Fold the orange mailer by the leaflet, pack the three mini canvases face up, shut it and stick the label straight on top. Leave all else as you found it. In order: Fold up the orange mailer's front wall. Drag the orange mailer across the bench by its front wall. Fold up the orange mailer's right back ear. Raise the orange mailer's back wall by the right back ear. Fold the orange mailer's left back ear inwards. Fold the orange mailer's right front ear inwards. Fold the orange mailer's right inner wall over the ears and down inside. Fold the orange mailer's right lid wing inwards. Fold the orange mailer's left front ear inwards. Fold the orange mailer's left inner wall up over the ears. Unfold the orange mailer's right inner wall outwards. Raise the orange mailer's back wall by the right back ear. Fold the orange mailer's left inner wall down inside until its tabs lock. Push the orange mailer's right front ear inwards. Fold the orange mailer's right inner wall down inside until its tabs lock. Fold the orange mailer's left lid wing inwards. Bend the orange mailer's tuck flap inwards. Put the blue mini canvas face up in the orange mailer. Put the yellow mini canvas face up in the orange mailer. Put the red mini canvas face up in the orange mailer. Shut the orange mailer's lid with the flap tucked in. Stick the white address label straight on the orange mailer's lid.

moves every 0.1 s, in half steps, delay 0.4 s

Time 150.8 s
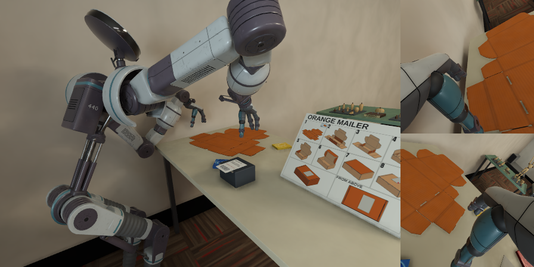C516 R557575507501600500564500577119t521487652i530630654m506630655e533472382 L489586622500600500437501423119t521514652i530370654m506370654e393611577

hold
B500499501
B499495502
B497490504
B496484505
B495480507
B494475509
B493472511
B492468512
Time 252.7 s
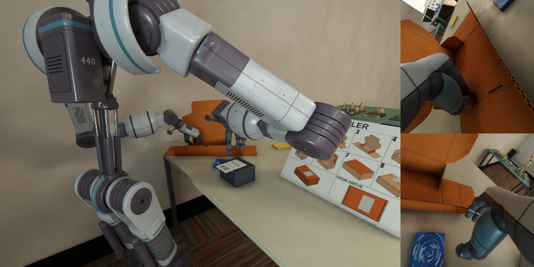C516 R537599500499600500566500575068t521514653i530602654m506602654e568537374 L480609561502593537400501505000t520454652i526437652m506437654e347562509

R524498558500464500500
R517498558501460502500
R508502559501460502500
R496506555501462502500
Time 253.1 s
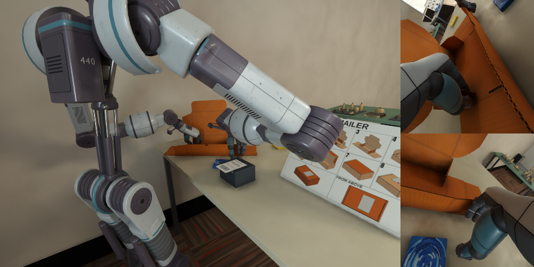C516 R541607507500600500559500581068t521514653i530601654m506602654e567540378 L480609561502593537400501505000t520454652i526437652m506437654e347562509

R483508551501464502500
R471506543501476502500i500501500e504498538
R459504536i500502501
R452504525
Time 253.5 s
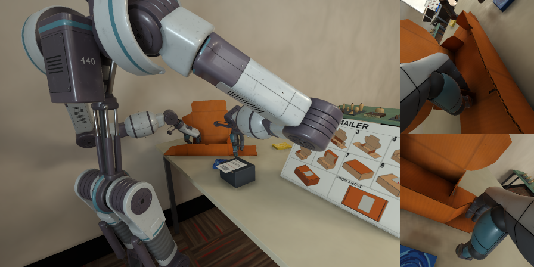C516 R543607518501600500534500594068t521513653i530602654m506602654e571536384 L480609561502593537400500504000t520454652i526437652m506437654e347562509

R449502517t500503500i500498500m500499500
R462502508i500498499
R477502505t501510500i500494499m500497500
R488504503t501520498i500489499m500493499
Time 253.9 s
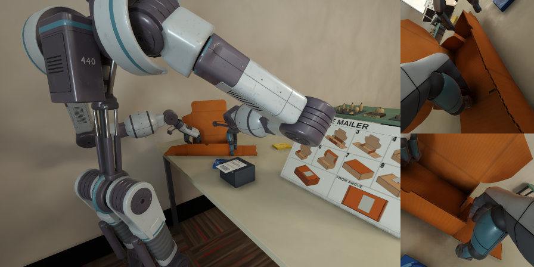C516 R537607526500600500521500598069t521513653i530603655m506602654e571536392 L480609561502593537400500504000t520454652i526437652m506437654e347562509

R489504505t501522497i500486499m500492499
R489504505t502525495i500482498m500489498
R490500507t502518496i500488498
R489500509i500491498m500492499
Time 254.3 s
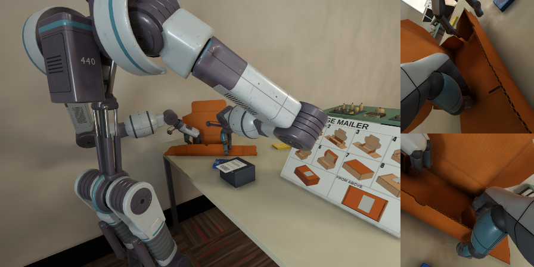C516 R529607527500600501521499598060t522519653i530599654m506600654e568540395 L480609561502593537400501505000t520454652i526437652m506437654e347562509

R488500510t503508499i500496500m500494501
R487500509t503503501i500499501m500497501
R486500507m500498501
R487502506t502502500m500498500
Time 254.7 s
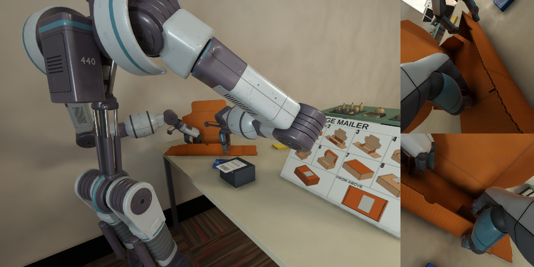C516 R527607527500600500521500598027t521539650i530583653m506589652e567541396 L480609561502593537400501504000t520454652i526437652m506437654e347562509

R489502505i500499500
R491502504t501501500
R492502503t501503500i500497500m500498500
R492502503t502510498i500493499m500496500
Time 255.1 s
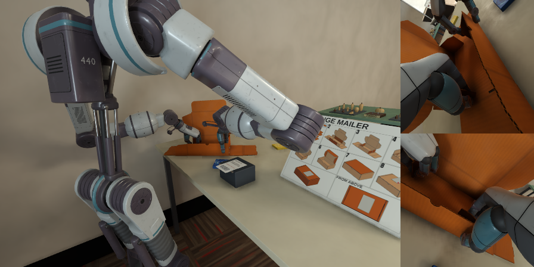C516 R525606527500600500521500598024t522539652i529582653m506584653e567542396 L480609561502593537400501504000t520454652i526437652m506437654e347562509

R492504503t503519494i500489497m500494498
R492504503t503523492i500487496m500493498
R492502503
R492500503i500491497
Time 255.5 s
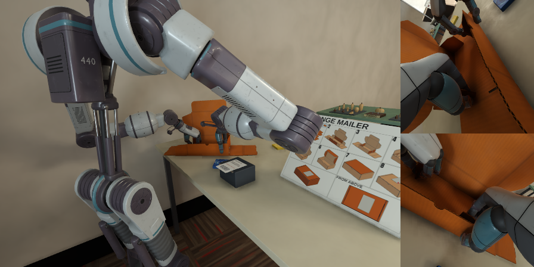C516 R523606527500600500521500598021t522539652i529580653m506582653e566543397 L480609561502593537400501504000t520454652i526437652m506437654e347562509

R492500503t504519493i500486496m500495499
R492502505t504518494
R494502509t504517494m500495500
Rt504515495i500488496
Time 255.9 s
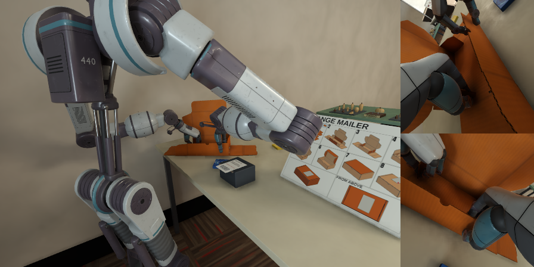C516 R521607526500600500522500598005t521549649i529574652m506574651e565544397 L480609561502593537400501504000t520454652i526437652m506437654e347562509

Rt504511497i500491498m500498501
R495504508t504507498i500494498m500500501
Rt503503499i500497499m500502500
Rt503500500i500499499m500502500
Rt503498501i501500500m500502500
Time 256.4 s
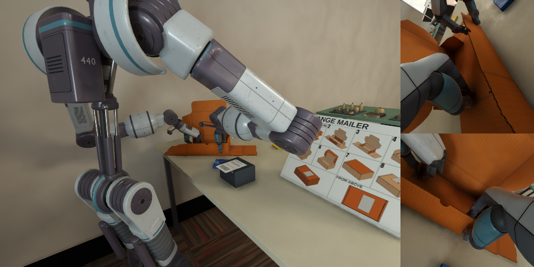C516 R521606526500600500522500598004t521548651i529573653m506572652e565544397 L480609561502593537400500504000t520454652i526437652m506437654e347562509

Ri500501500m500502501
Rt502501500i500500501
Ri500501501
Rt501502500
Rt500501500
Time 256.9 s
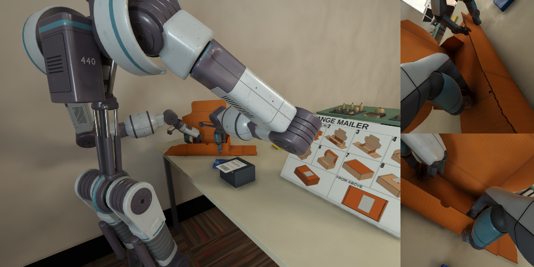C516 R521606527500600500521500598008t522545652i529574653m506574653e565544397 L480609561502593537400501504000t520454652i526437652m506437654e347562509

hold
Rt501500500
hold
Rt501500500
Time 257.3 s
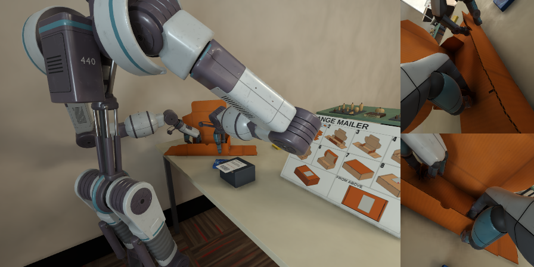C516 R520606527500600500521500598011t523544652i530575654m506575654e565544397 L480609561502593537400501504000t520454652i526437652m506437654e347562509

Rt500501500
hold
hold
Rt500501500
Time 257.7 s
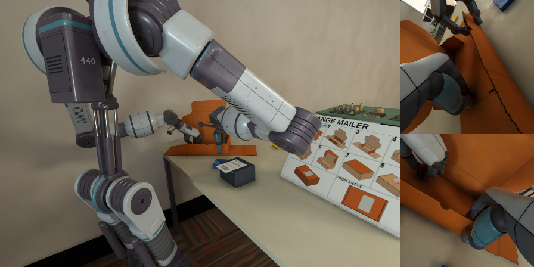C516 R520606527500600500521500598012t523543653i530575654m506575654e565544397 L480609561502593537400501504000t520454652i526437652m506437654e347562509

hold
Rt500499500
Ri500501500m500501500
Rt500499500i500502500m500502500
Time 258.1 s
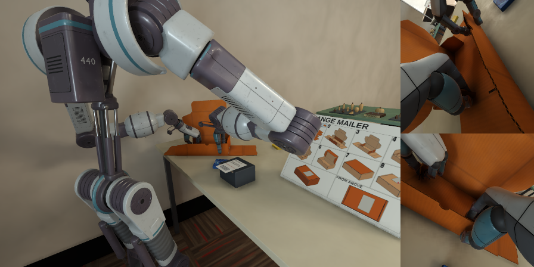C516 R520606527500600500521500598012t522542653i530575654m506575654e565544397 L480609561502593537400501504000t520454652i526437652m506437654e347562509

Rt500499500i500502500m500502500
Rt500497500i500504500m500504500
Rt500492499i500508500m500507500
Rt500487500i500513500m500510501
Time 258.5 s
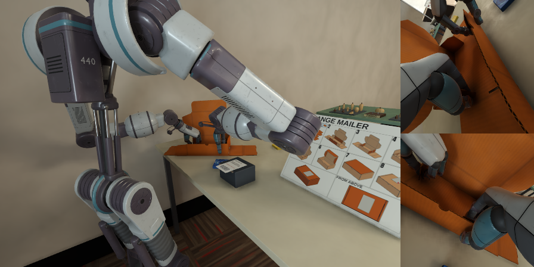C516 R520606527500600500521500598015t522541653i530576654m506575654e565544397 L480609561502593537400501504000t520454652i526437652m506437654e347562509

Rt499484500i500516500m500512501
Rt499489500i500513500m500510501
Rt500495500i500505500
Rt500499500i500499500
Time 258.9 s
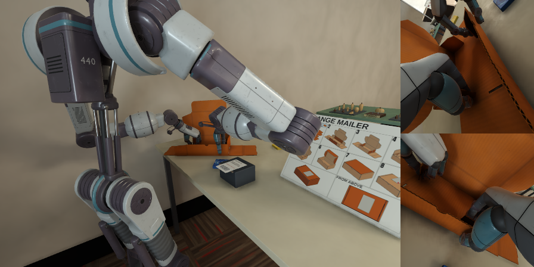C516 R520606527500600500521500598026t522535653i530583654m506581654e565544397 L480609561502593537400501504000t520454652i526437652m506437654e347562509

hold
Ri500497500
hold
R502500503
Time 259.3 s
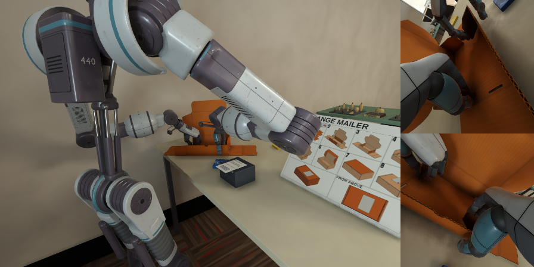C516 R520606527500600500521500598052t521523653i530596654m506593655e565544397 L480609561502593537400501504000t520454652i526437652m506437654e347562509

R502488503
R502472503e512486507
R501454504e517480508
R502444503i500501500e517478508
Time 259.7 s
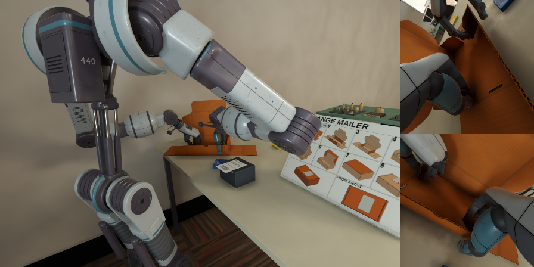C516 R520606527500600500521500598051t521522653i530594654m506593655e565544397 L480609561502593537400501504000t520454652i526437652m506437654e347562509

R507440503e516476506
R515440505498498501500t500501500
R528448506500484500500i500499500
R541460504500466500500
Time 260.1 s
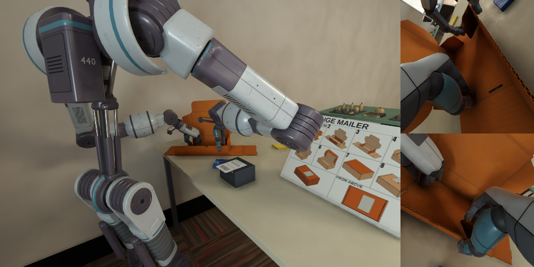C516 R520599527500600501521499598051t521522653i530593654m506593655e567542398 L480609561502593537400501504000t520454652i526437652m506437654e347562509

R555472504502452499500 L495538503
R561482505503444501500
R564490506504442502500
R568492508505442504500
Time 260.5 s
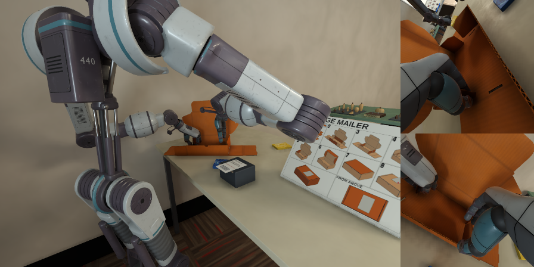C516 R524587527501600501514499599050t521523653i530594654m506593655e571536398 L480609561502593537400501504000t520454652i526437652m506437654e347562509

R566498509503444505500e531438504
R567502511503446505500
R567506511503446505500
R565510512503444505500
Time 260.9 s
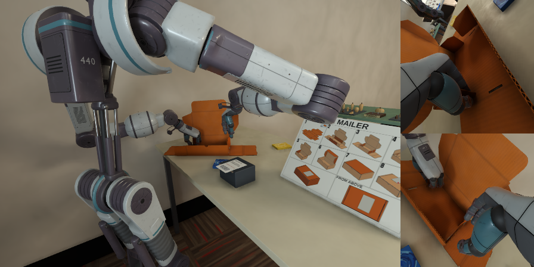C516 R536582527501600504475497597050t521523653i530593654m506593655e580522394 L480609561502593537400501504000t520454652i526437652m506437654e347562509

R565514515503442505500
R565520515502440503500
R560522515502440503500
R553520515501440504500 L495536503
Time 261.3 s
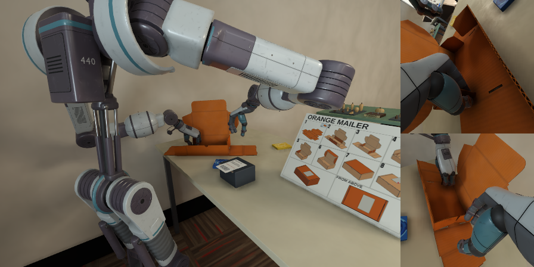C516 R548582528496600506440493579050t521523653i530593654m506593655e584513396 L480609561502593537400501504000t520454652i526437652m506437654e347562509

R542516513499440506500
R532514512498440504500e480496597
R520510508498454501500e484490575
hold
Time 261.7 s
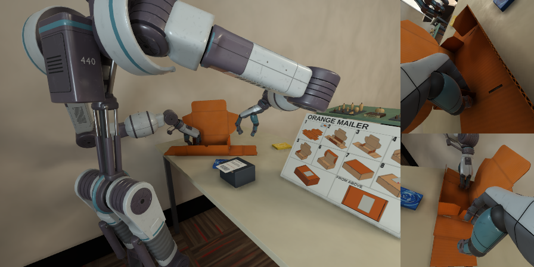C516 R561585530491599507412489547050t521523653i530593654m506593655e582516407 L480609561502593537400501504000t520454652i526437652m506437654e347562509

R504506502497494499500
R502506503
hold
hold
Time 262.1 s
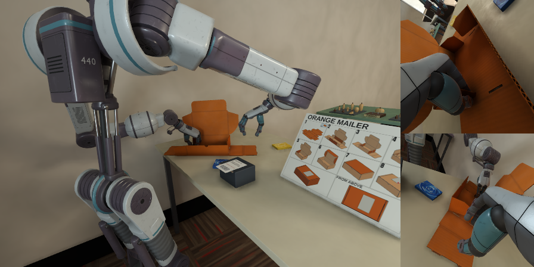C516 R566586531486599503402486513050t521523653i530593654m506593655e578517424 L480609561502593537400501504000t520454652i526437652m506437654e347562509

hold
hold
R502506503
hold
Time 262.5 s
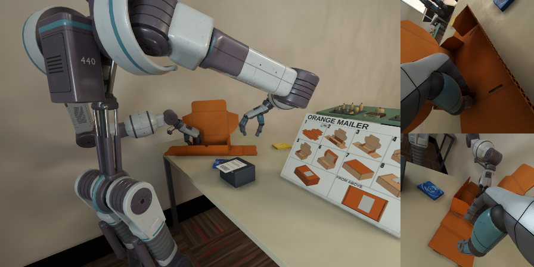C516 R566586531486599503402486512050t521523653i530593654m506593655e577516426 L480609561502593537400501504000t520454652i526437652m506437654e347562509

hold
hold
hold
Rt500495501i499506502m500494497
Rt500484502i497519502m500475482
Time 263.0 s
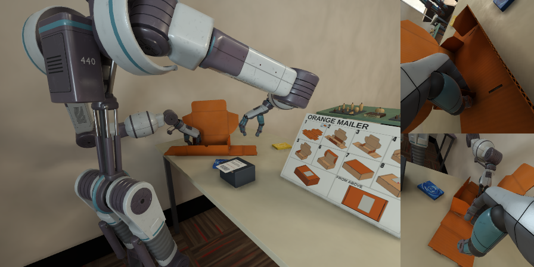C516 R566587531486599502402486512050t521523653i530593654m506593655e577516426 L480609561502593537400501504000t520454652i526437652m506437654e347562509

Rt500473501i494525501m501467462
Rt501473499i494524498m502471447
Rt500479497i495518496m502485462
Rt500489497m501498481
Rm501499492
Rm500500495
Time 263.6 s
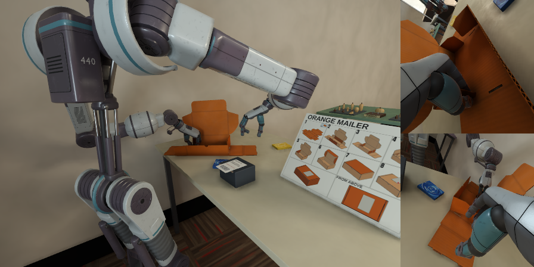C516 R566587531486599502402486512062t521508655i527611657m506568636e577516426 L480609561502593537400501504000t520454652i526437652m506437654e347562509

Ri500501500
hold
hold
hold
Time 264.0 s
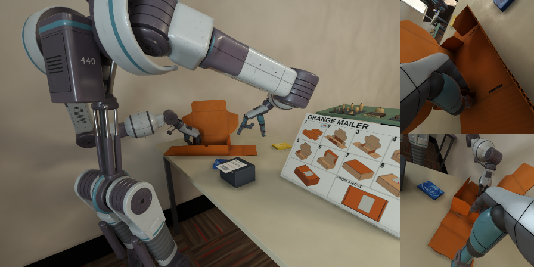C516 R566587531486599502402486512085t521487652i522629653m508555596e577516426 L480609561502593537400501504000t520454652i526437652m506437654e347562509

R504510502499492498500t500508501i500497501
R504518499499482498500t500512501i500494502
R507526500498478501500t500513501i500491502
R508530502498478501500t500512500i500490501
R508532502497478499500t500511500i500490500
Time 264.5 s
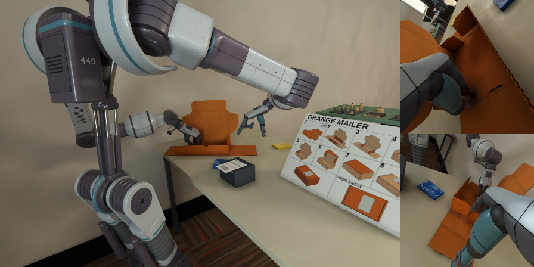C516 R566587531486599502402486512085t521487652i522630653m508555593e577516426 L480609561502593537400501504000t520454652i526437652m506437654e347562509

R510532501499478498500t500511500i500491500
R508532502499478498500t500509497i500490500
R508532502499480498500t501510489i500489498
R506532501497478499500t501508489i500490493
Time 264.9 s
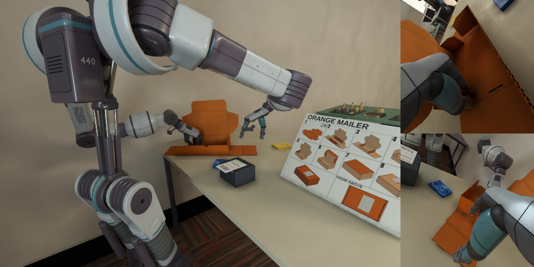C516 R567591530486599500401486497063t522503653i522618655m508555593e575517432 L480609561502593537400501504000t520454652i526437652m506437654e347562509

R507532500497478499500t500501496i501490488
R506532501499482498500t500500498i501496492
R504532499499486498500t501502496i501497493
R501530502i501498494
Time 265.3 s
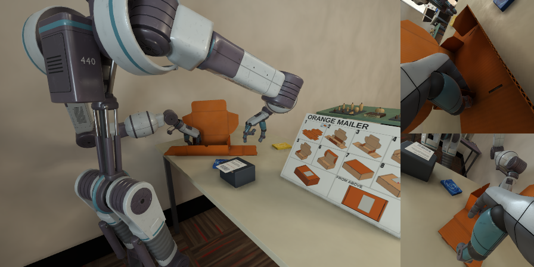C516 R569597529486599498403486482042t522517647i522604654m508555593e571518439 L480609561502593537400501504000t520454652i526437652m506437654e347562509

R502526503t500502496i500499497
R501522504
R499516503
hold
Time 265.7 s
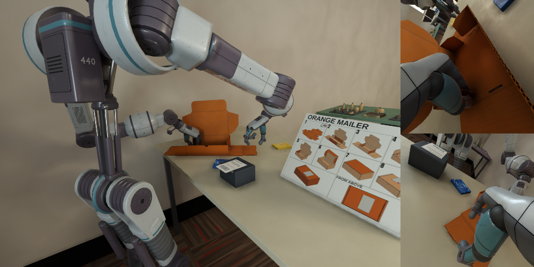C516 R570603528487599496406486470036t523519641i523596642m508555593e568519445 L480609561502593537400501504000t520454652i526437652m506437654e347562509

R502506503
hold
hold
R502510503
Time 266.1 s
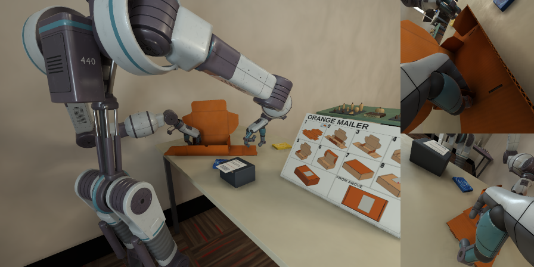C516 R569606528487599496406486470034t523521639i523596640m508555593e566521447 L480609561502593537400501504000t520454652i526437652m506437654e347562509

R502516503
R502524503
R501526504
R501526504
R501522504e493500512
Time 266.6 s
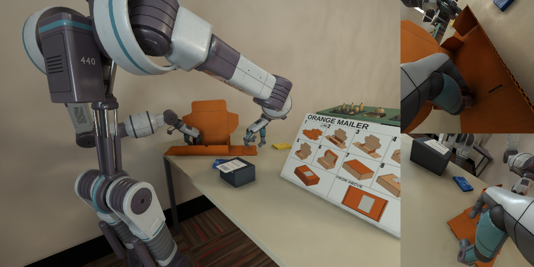C516 R570607528487599496406487470034t523521639i523596640m508555593e565521447 L480609561502593537400501504000t520454652i526437652m506437654e347562509

R502518503e497498509
R503514505
hold
hold
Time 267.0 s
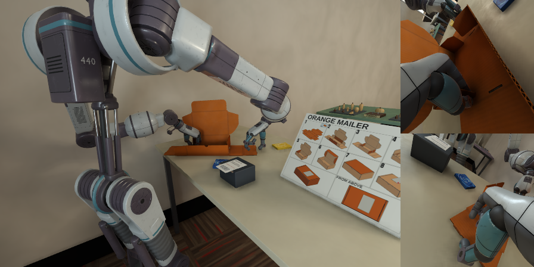C516 R569611528487599496406486470034t523521639i523596640m508555593e563523449 L480609561502593537400501504000t520454652i526437652m506437654e347562509

hold
R501508502
R501510502
hold
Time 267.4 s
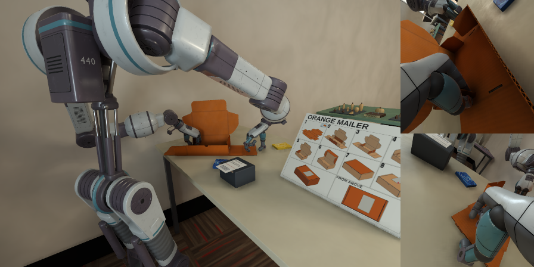C516 R570613529487599496405487470034t523521638i523596640m508555593e562522450 L480609561502593537400501504000t520454652i526437652m506437654e347562509

R501510504t501499501
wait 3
R495508503t500498502
R491508504
R489508505
R487508506
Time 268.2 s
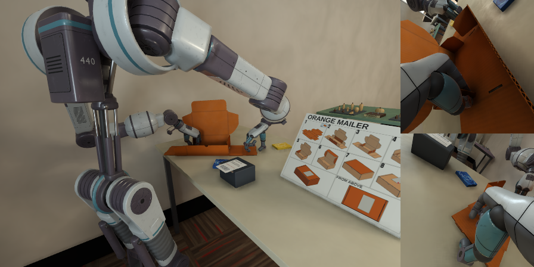C516 R570613529488599496405487470034t523521638i523596640m508555593e562522450 L480609561502593537400501505000t520454652i526437652m506437654e347562509

R487508506
R487506506
R489506505t499501501
R490508507
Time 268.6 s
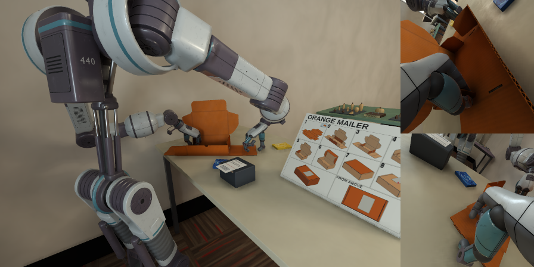C516 R568613529488599496405488470035t524520639i523596640m508555593e563523449 L480609561502593537400501504000t520454652i526437652m506437654e347562509

R493508504
Rt499501500
hold
Rt499502499
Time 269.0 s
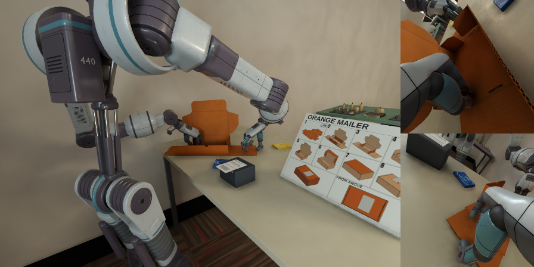C516 R566613529488599496405487470036t523519640i523596640m508555593e563523448 L480609561502593537400501504000t520454652i526437652m506437654e347562509

hold
R493508504t499503499
R491508504
R491508504t498503499
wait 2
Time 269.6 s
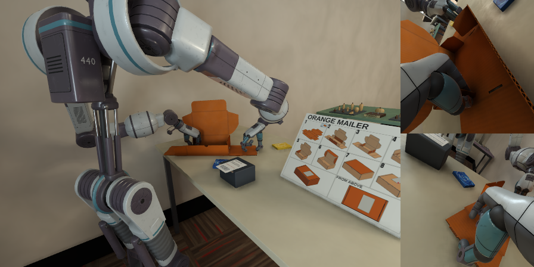C516 R566613529488599496405487470036t524519639i523596640m508555593e563523448 L480609561502593537400501504000t520454652i526437652m506437654e347562509

R494490506t496504499
R489478505
R486468507
R483470507t495505498
R481468508
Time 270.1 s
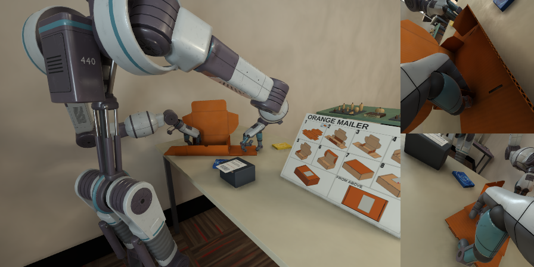C516 R565613529488599496405487471036t525519639i523596640m508555593e563524448 L480609561502593537400501504000t520454652i526437652m506437654e347562509

R479470509
R476470511t495505498
R475470509t495505498
R475472509
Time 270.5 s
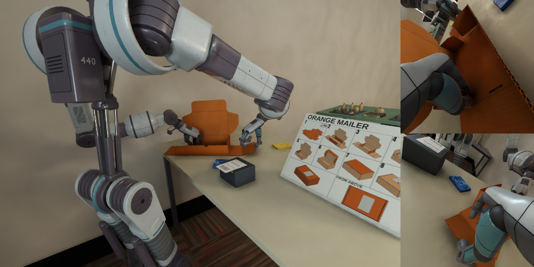C516 R564606530488599496405488471036t524519640i523596640m508555593e566522445 L480609561502593537400500504000t520454652i526437652m506437654e347562509

R475476509t497503499
R475478509t498502500e506490498
R476480511498500504500t498501500
R480498513497506509500t499501500
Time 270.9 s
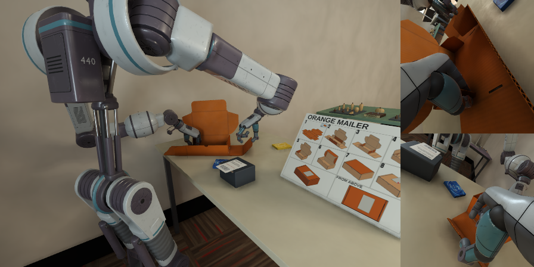C516 R560599530488599496405487471033t522522638i523596640m508555593e568520443 L480609561502593537400501504000t520454652i526437652m506437654e347562509

R484524513497512517500t499500500
R489538512496516519500t500500501 L497538502
R488532515496518519500t501500501
R479506516497522514500t501499501
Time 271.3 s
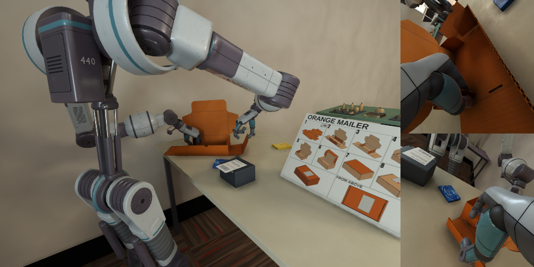C516 R555593532487599496405486471032t521523638i523596640m508555593e570518442 L480609561502593537400501504000t520454652i526437652m506437654e347562509

R472478519499524506500 L495538503
R468466516500522500500t501500500
R468474514500516500500 L495536503
R467478515501512502500
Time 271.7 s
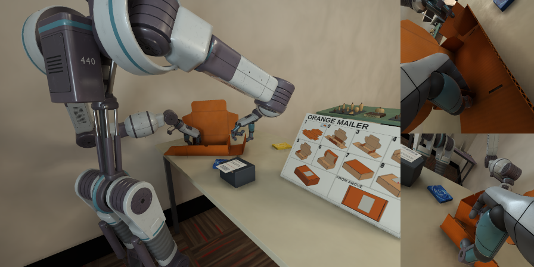C516 R552598534474596495405474483034t522521639i523596640m508555593e566523444 L480609561502593537400501504000t520454652i526437652m506437654e347562509

R466478517499512503500e510498482
R463484517499512503500e509498485
R459488517501512502500
R458492516501512502500
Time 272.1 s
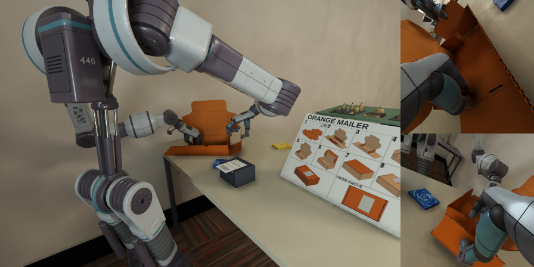C516 R545591536474596499404474496035t523520639i523596640m508555593e568524437 L480609561502593537400501504000t520454652i526437652m506437654e347562509

R456494517499512503500
R445504522499514503500
R433514522501514502500
R435520521500514500500
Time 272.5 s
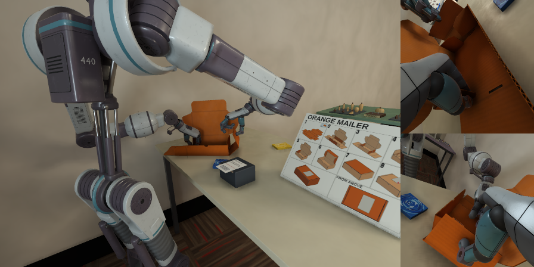C516 R537587539474596502404474505035t524520639i523596640m508555593e570524434 L480609561502593537400501504000t520454652i526437652m506437654e347562509

R448522520500514500500e492514495
R471518514
R490510507
hold
